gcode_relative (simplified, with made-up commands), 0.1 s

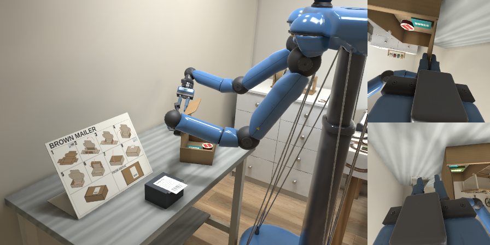R 653 -237 965, 4 65 -76, -99 -9 -14, 30. L 568 36 955, 2 -82 -57, 100 3 0, 9. Base. Camera 187 1452 1590, 24 -90 -38, -96 -27 3

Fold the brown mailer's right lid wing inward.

T2 G91 G1 X0.0 Y0.0 Z0.0 A0.0 B0.0 C0.0 S0.0
